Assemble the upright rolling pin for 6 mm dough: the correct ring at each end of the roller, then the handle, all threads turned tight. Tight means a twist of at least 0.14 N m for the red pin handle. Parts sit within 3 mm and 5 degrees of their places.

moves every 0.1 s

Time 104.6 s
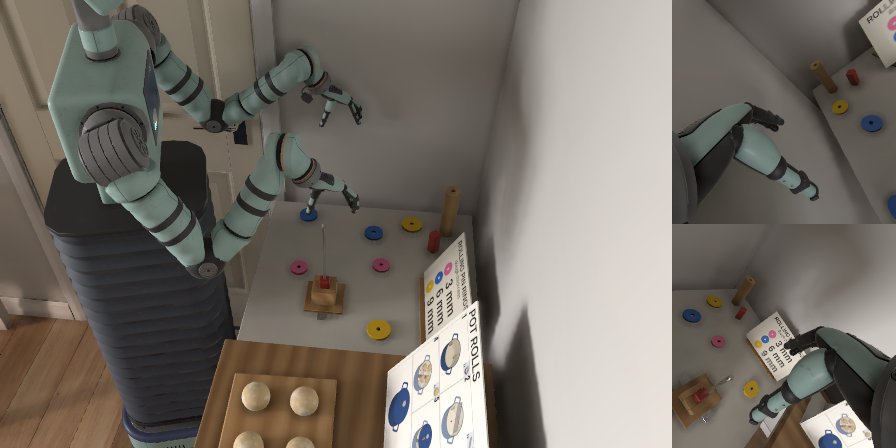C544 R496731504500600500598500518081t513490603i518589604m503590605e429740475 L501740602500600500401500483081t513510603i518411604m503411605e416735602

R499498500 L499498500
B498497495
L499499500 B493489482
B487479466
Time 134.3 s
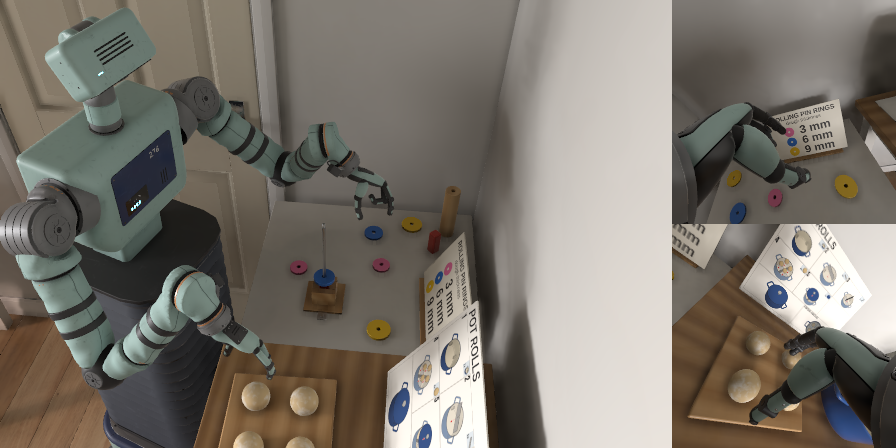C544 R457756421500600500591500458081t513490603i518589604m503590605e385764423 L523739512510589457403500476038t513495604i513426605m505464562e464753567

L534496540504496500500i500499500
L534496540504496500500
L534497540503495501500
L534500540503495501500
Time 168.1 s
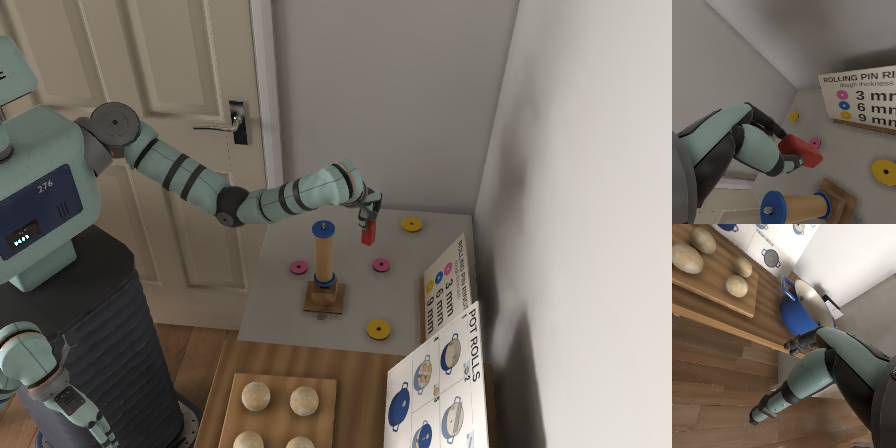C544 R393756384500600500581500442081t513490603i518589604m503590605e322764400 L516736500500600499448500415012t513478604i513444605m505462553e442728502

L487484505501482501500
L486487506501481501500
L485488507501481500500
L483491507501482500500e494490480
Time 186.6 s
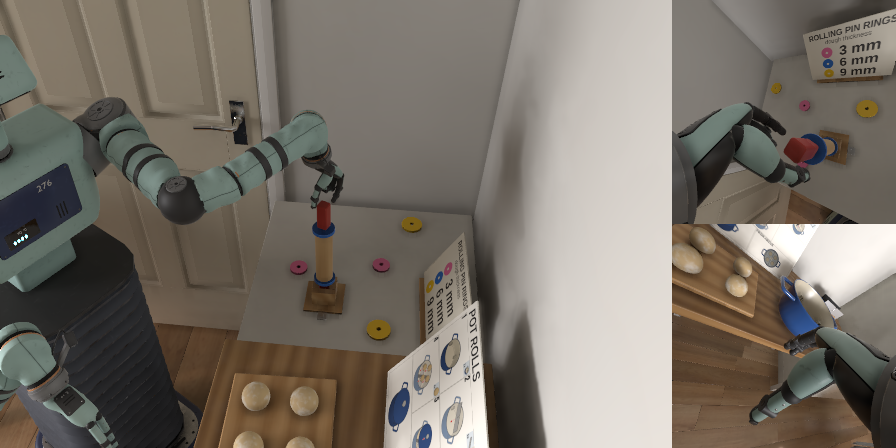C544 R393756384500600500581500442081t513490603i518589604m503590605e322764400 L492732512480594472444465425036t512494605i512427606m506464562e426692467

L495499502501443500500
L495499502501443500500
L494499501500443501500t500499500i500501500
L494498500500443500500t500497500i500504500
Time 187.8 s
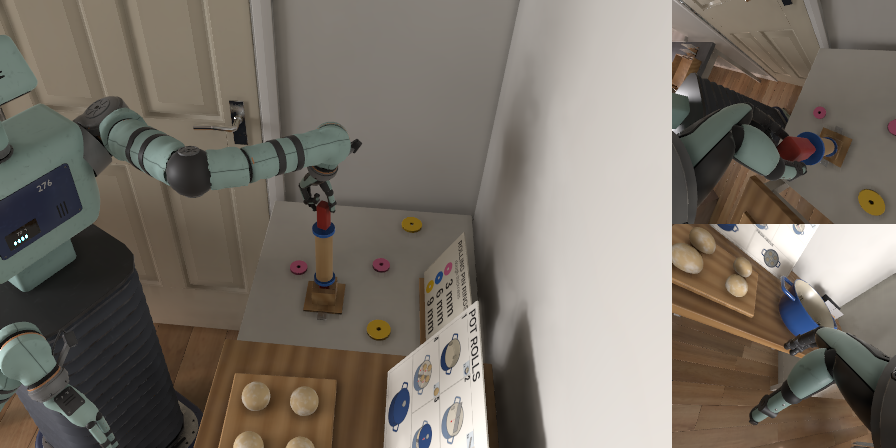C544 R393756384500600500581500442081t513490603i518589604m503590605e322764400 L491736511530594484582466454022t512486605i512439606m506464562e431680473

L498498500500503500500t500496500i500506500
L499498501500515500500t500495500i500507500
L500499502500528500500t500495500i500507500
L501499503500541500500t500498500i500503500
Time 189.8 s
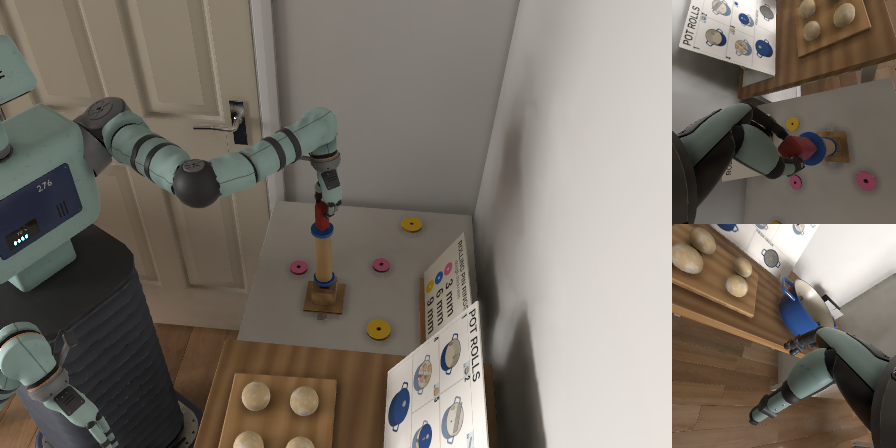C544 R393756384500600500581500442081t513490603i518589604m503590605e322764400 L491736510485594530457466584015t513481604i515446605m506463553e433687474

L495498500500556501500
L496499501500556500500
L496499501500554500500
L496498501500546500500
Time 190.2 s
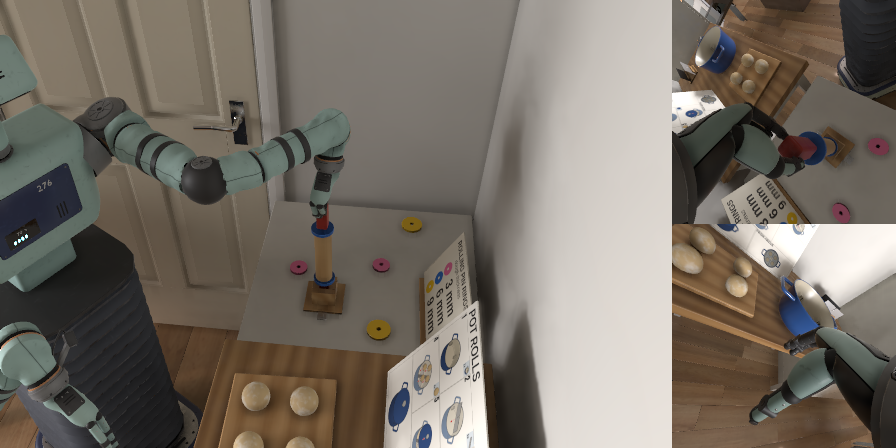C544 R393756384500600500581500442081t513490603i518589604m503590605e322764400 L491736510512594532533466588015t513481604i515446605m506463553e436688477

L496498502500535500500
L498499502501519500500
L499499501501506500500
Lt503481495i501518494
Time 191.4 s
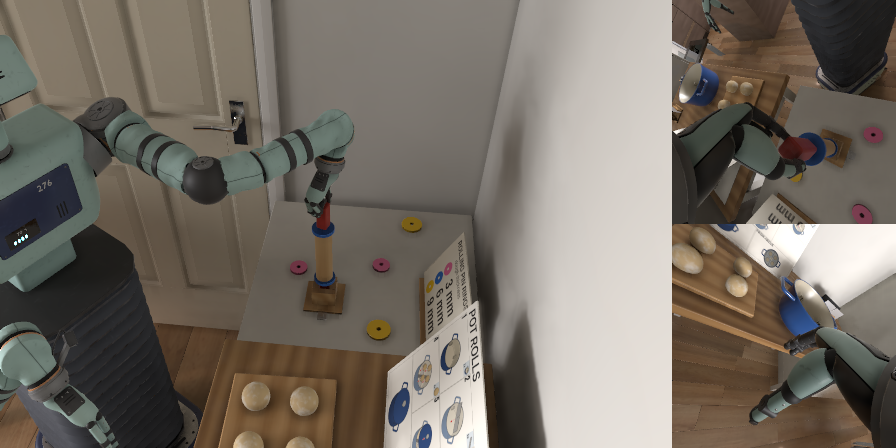C544 R393756384500600500581500442081t513490603i518589604m503590605e322764400 L491735510517594529549466581019t513484605i514443606m506463553e436689478

L499489498501477499500t500510500i500486500m500501505
L501490498500463500500t500510500i499486500m500500505
L503493499500453500500t500507500m500500505
L504497500500446500500t500503500i499496500m500500505
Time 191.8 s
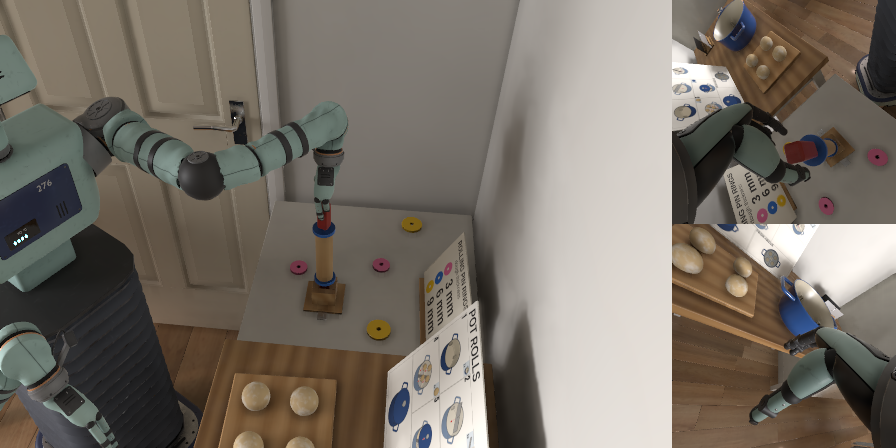C544 R393756384500600500581500442081t513490603i518589604m503590605e322764400 L491732510497594534494466594036t513494605i514429606m506463558e435685476

L503499501500443500500i499498500
L503499502500443500500m500500503
L503498503500443499500
L502498504500443499500
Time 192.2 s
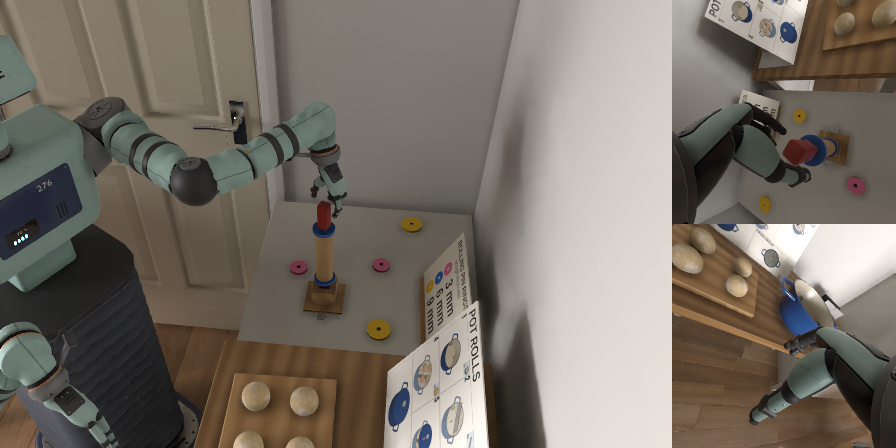C544 R393756384500600500581500442081t513490603i518589604m503590605e322764400 L492732510472594520423466554037t513495605i513427606m506463562e432686473

L501498505500443500500e490502490
L500499505500444500500
L499499505501443500500
L498498505501443500500
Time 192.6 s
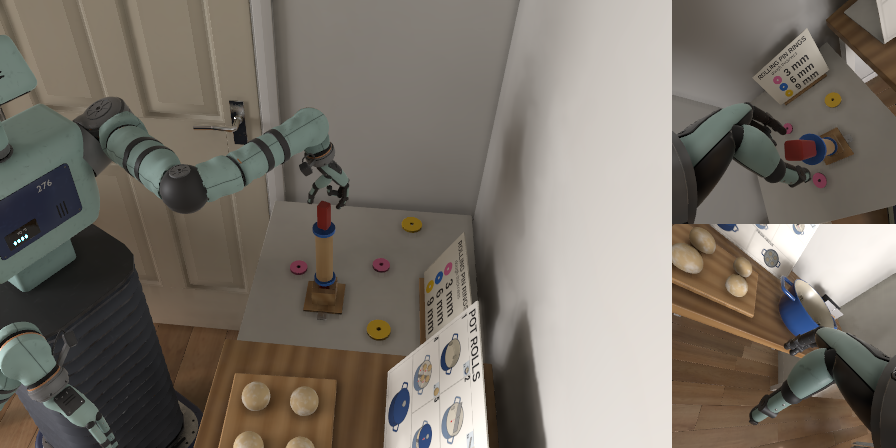C544 R393756384500600500581500442081t513490603i518589604m503590605e322764400 L492732511467594491409465475037t513494605i513427606m506463562e428687469

L497499505500443500500
L496499504500443500500
L495499503501443500500
L494498503501443500500
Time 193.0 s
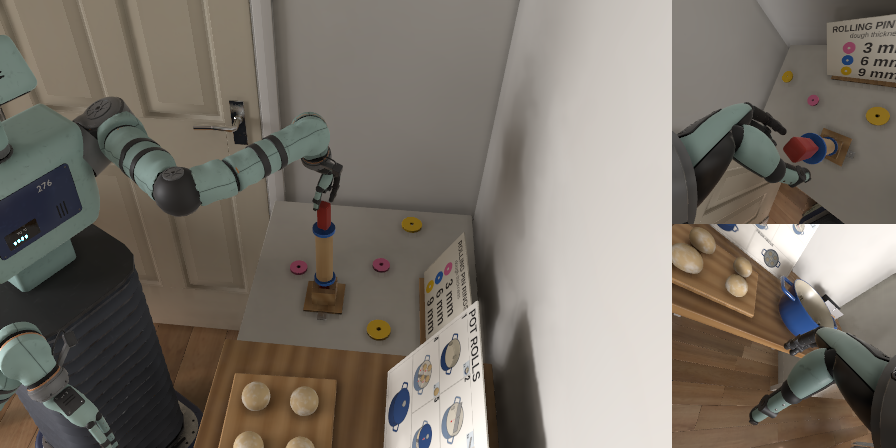C544 R393756384500600500581500442081t513490603i518589604m503590605e322764400 L492732512486594468461466414037t513494605i513427606m506463562e426687467

L494498502501443500500
L494499501500443501500t500498500i500501500
L495499500500443500500t500496500i500503500
L495499499500444500500
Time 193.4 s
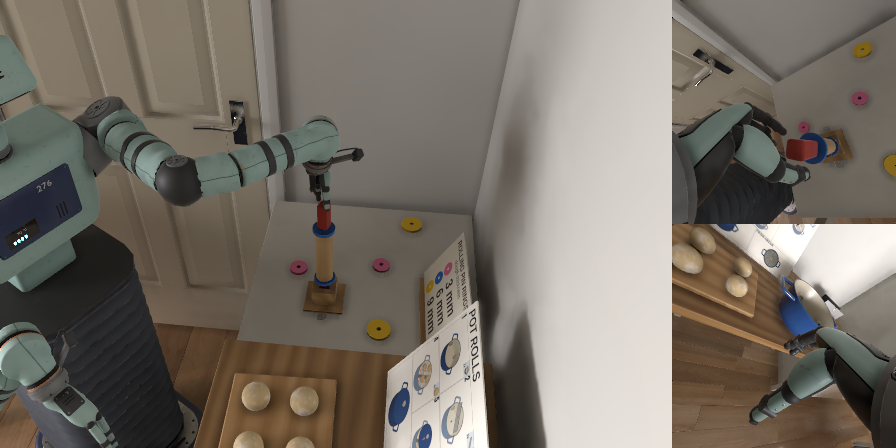C544 R393756384500600500581500442081t513490603i518589604m503590605e322764400 L490733512515594469541466415034t513492605i513429606m506463562e427682469

L496502498500449500500t500496500i500503500
L497506498500456500500t500497500i500503500
L498507498500471500500t500496500i500504500
L499506499500485500500
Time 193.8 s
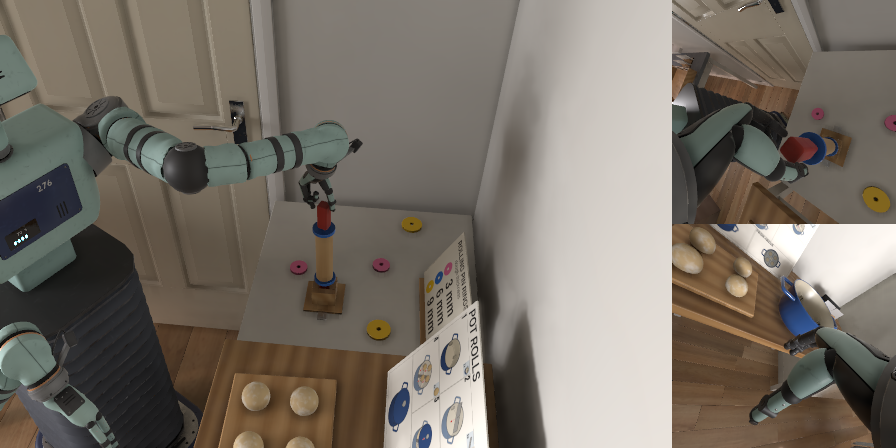C544 R393756384500600500581500442081t513490603i518589604m503590605e322764400 L490735511529594482579466450028t513489605i513433606m506463562e430677473

L499504500500494500500t500496500i500505500
L499500501500498500500t500496500i500505500
Lt500496500i500506500
L499498501500503500500t500496500i500506500
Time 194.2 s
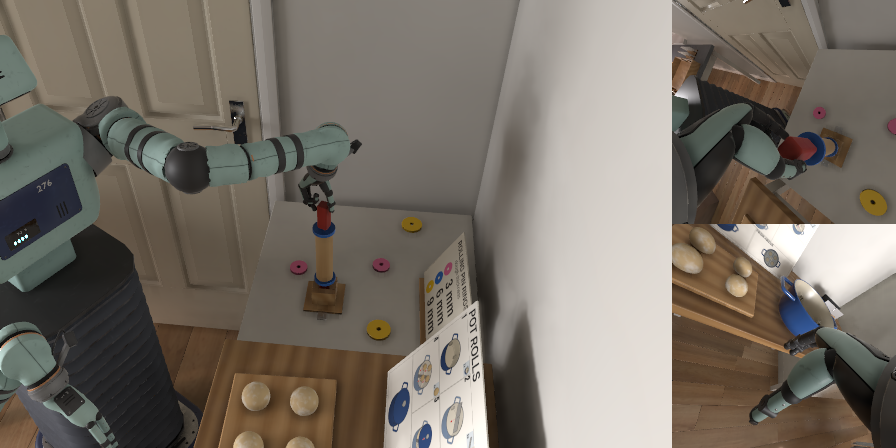C544 R393756384500600500581500442081t513490603i518589604m503590605e322764400 L490736512529594483581466452021t513484605i513438606m506463562e431678473

L500499501500515500500t500496500i500507500
L500499502500528500500t500495500i500507500
L501499502500541500500t499495500i500507500e492512490
L502499502500551500500t499496499i500505498
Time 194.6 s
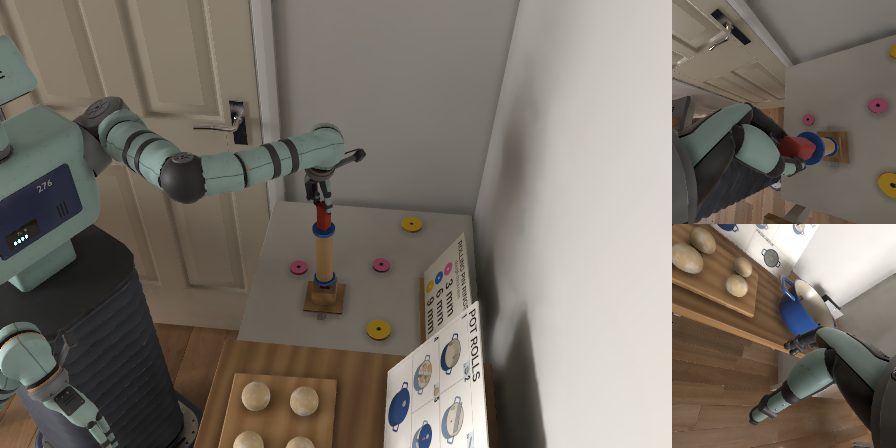C544 R393756384500600500581500442081t513490603i518589604m503590605e322764400 L491736512517594471548466419017t514482605i513443606m506463562e429681470

L502498502500555500500t500489497i502512496m500500498
L502499501500556500500t501481494i503518493m500500497
L502499500499555499500t501480494i503519493
L502498499499556500500i503519494m500500497
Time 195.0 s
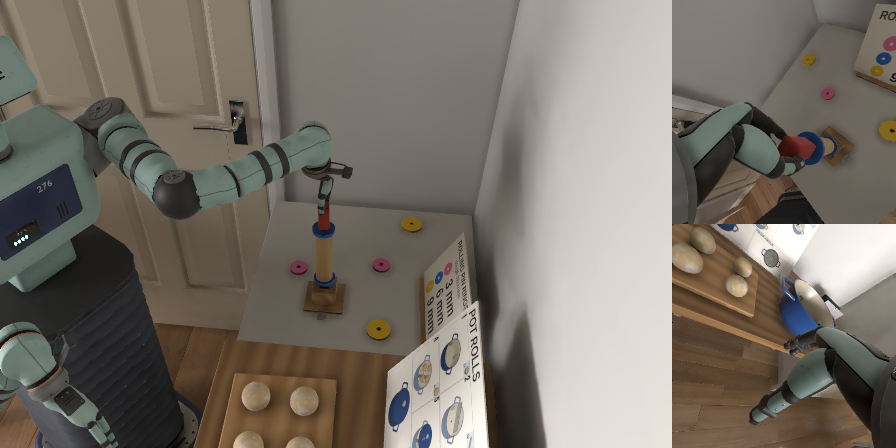C544 R393756384500600500581500442081t513490603i518589604m503590605e322764400 L491736512489594467471466411014t514480604i512444605m506463559e425688467

L502498499500556500500m500500497
L502498499500555500500
L501498498499556500500t500482495i503520493m500500497
L500499497499556500500
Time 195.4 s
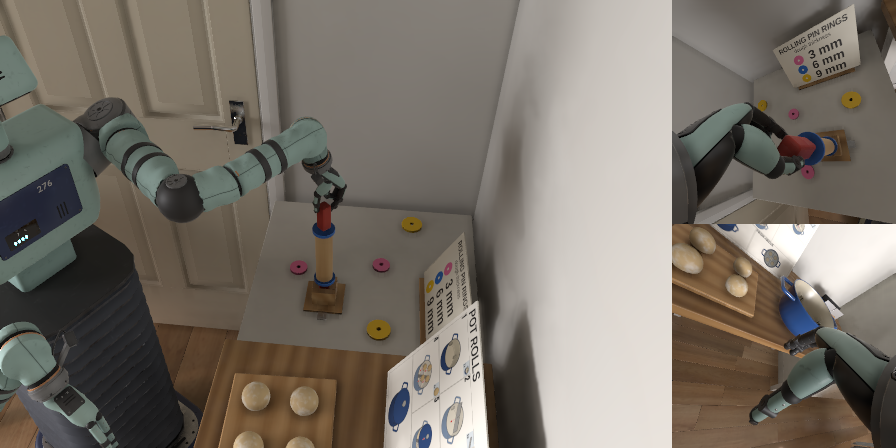C544 R393756384500600500581500442081t513490603i518589604m503590605e322764400 L492736511469594487413466463014t514480604i513444605m506463556e426691467

L499499497500556500500
L498498497500556500500m500500498
L498498497499556501500e513491512
L497499498499556501500
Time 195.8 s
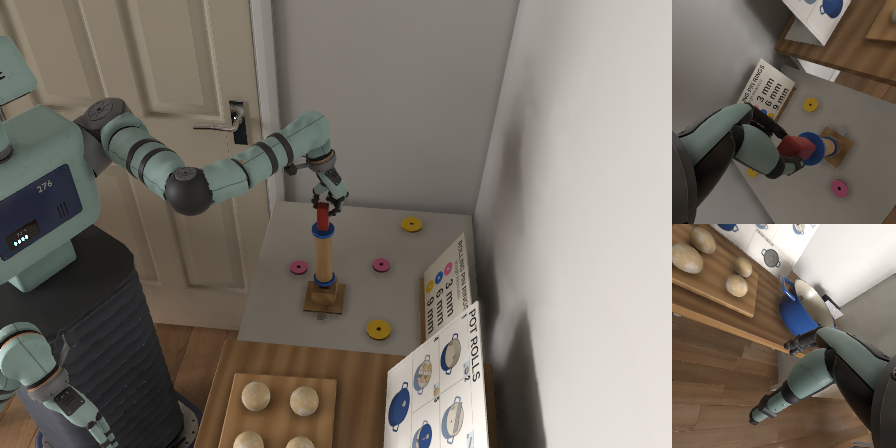C544 R393756384500600500581500442081t513490603i518589604m503590605e322764400 L492737510470594515416466542014t513480604i514444605m506463554e430689470

L497498498500556501500m500499498
L496498498500555501500
L495499499500555501500
L495498500500555501500
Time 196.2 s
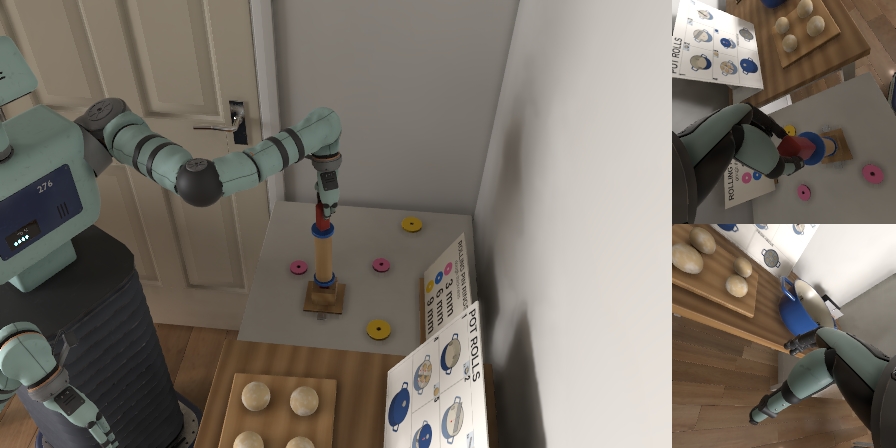C544 R393756384500600500581500442081t513490603i518589604m503590605e322764400 L491737510492594533476466591015t513480604i514444605m506462552e434688475

L495498501500555501500
L495499501500554500500
L496498501500546500500
L497498501501535500500
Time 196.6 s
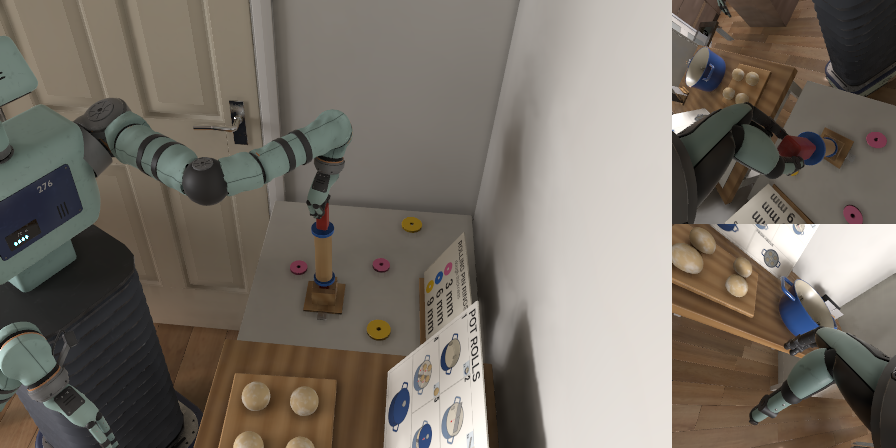C544 R393756384500600500581500442081t513490603i518589604m503590605e322764400 L491737510516594529545466583015t513480604i514444605m506462552e436689477

L498498501501519500500
hold
hold
Lt501486497i501515496
Lt500495499i500505499
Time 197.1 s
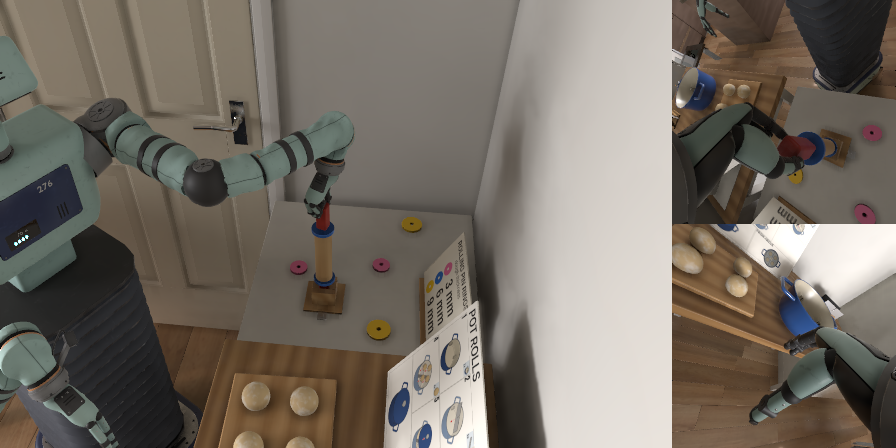C544 R393756384500600500581500442081t513490603i518589604m503590605e322764400 L491737510519594528553466578015t513481604i513444605m506462552e436690477

L499498501500499500500t500501500i500499500
L499498500500498500500t500501500i501499500
L498495500500495499500t501502500i501498500
L498491499500491499500i501498500
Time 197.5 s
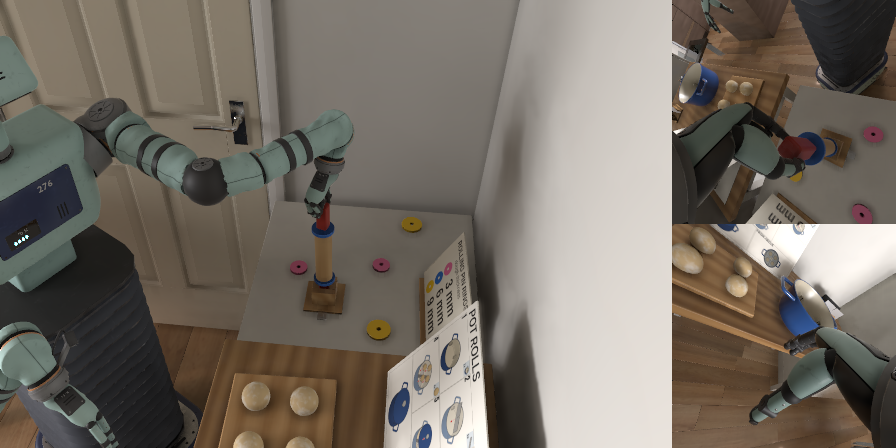C544 R393756384500600500581500442081t513490603i518589604m503590605e322764400 L491736510518594529549466581018t513483604i514442606m506462552e436689477

L499489498500481500500t500505500i500493500m500500502
L501490498500470500500t500510500i500488500m500501505
L502493499501459500500t499511500i499487500m500502506
L503497500500450500500m500501506
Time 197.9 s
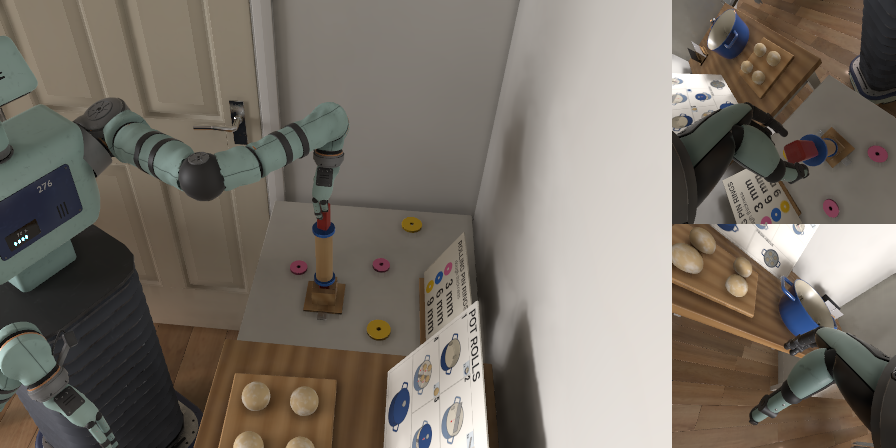C544 R393756384500600500581500442081t513490603i518589604m503590605e322764400 L491733510500594534502466594033t513492605i513430606m506463557e435685476

L504498501500446500500m499500505
L504498502500445500500t500501500m499500504
L502499503500445500500
L502499504500446499500
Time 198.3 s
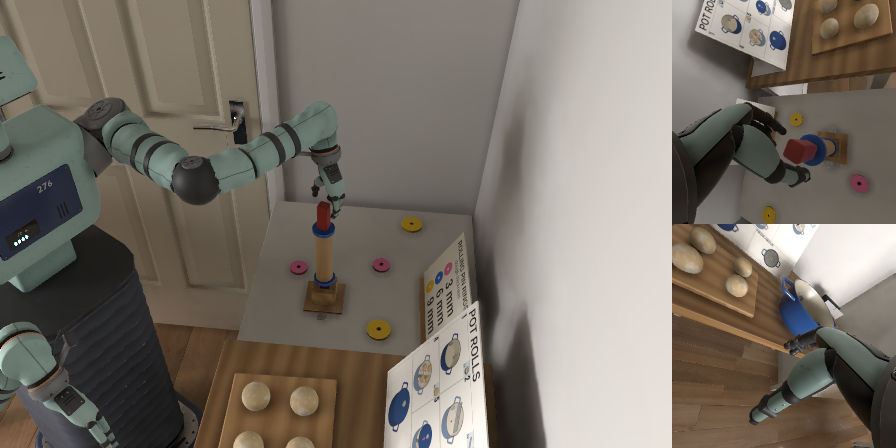C544 R393756384500600500581500442081t513490603i518589604m503590605e322764400 L492733510474594523431466563036t513494604i513427606m505464562e433686474

L501498504500446499500
L500498504500445500500
L500499505501446500500
L499499505501446500500
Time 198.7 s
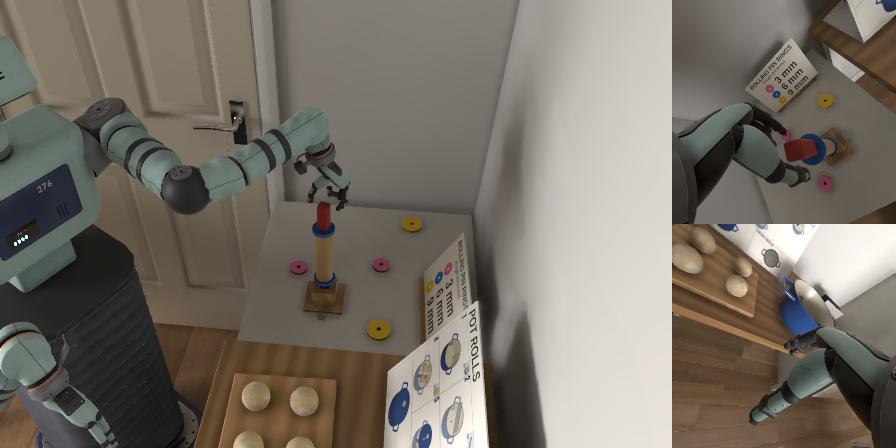C544 R393756384500600500581500442081t513490603i518589604m503590605e322764400 L492733511466594496407466490036t513494605i513427606m505464562e429688469

L498498505500446500500
L497498504500446500500
L496499504501445500500
L495499503501445500500
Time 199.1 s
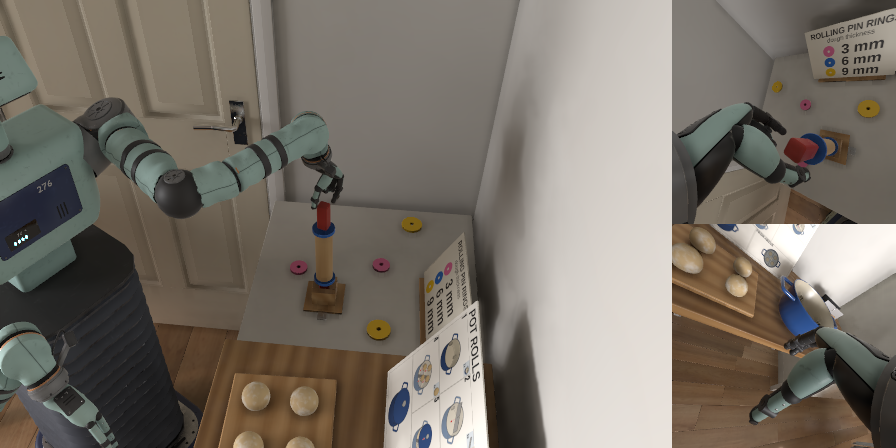C544 R393756384500600500581500442081t513490603i518589604m503590605e322764400 L492733512480594472445466424036t513494605i513427606m505464562e426688467

L495499502500445500500
L495499501500445500500
L494498501500445500500
L494498500500445500500t500497500i500501500
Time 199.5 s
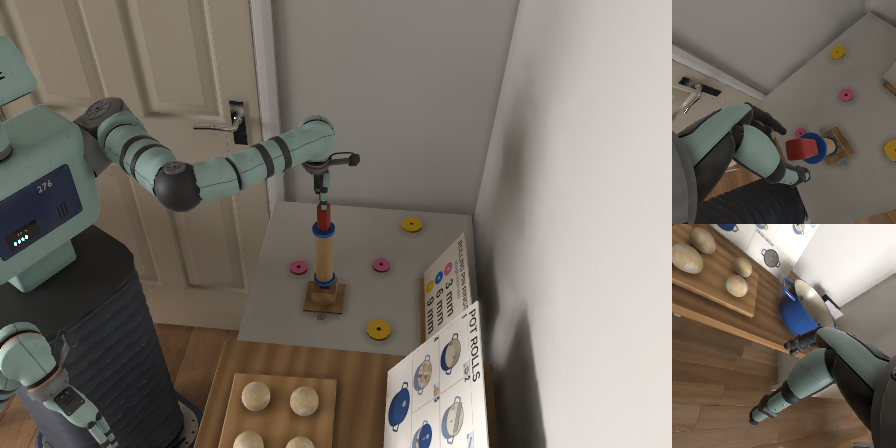C544 R393756384500600500581500442081t513490603i518589604m503590605e322764400 L491733512508594466520465408036t513494605i513427606m505464562e426684468

L495498499500445500500t500495500i500503500
L496499499500447500500e510480513
L497502499500454501500t500496500i500504500
L498506498500464501500t500496500i500503500
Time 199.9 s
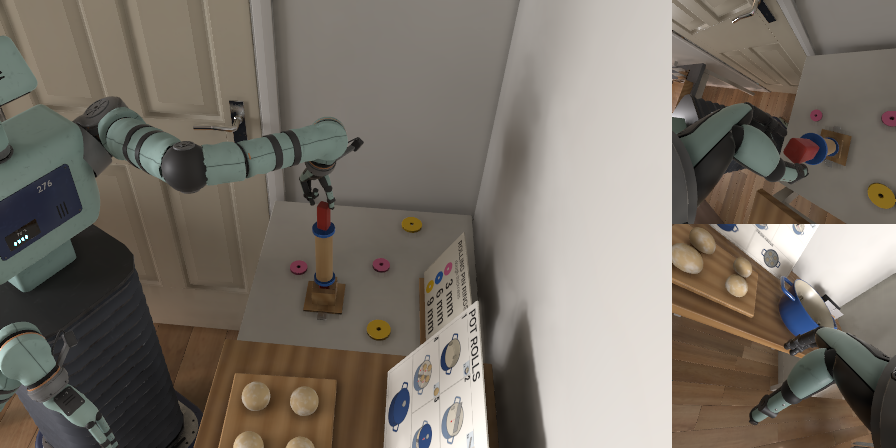C544 R393756384500600500581500442081t513490603i518589604m503590605e322764400 L490734512528594480577466446029t513489605i513431606m505464562e430677472

L499508498500477500500i500504500
L500507499500488500500t500496500i500505500
L499503500500494500500t500496500
Lt500496500i500505500
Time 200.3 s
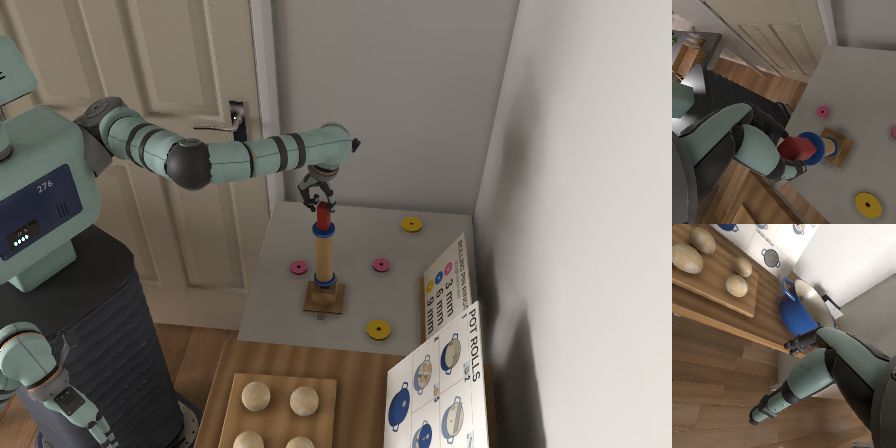C544 R393756384500600500581500442081t513490603i518589604m503590605e322764400 L490737511531594486586466461023t513485605i513436606m505464562e432676474

Lt500496500i500506500
L499499501500503499500t500496500i500506500
L500499501500514500500t500496500i500506500
L500499502500528500500t500496500i500507500
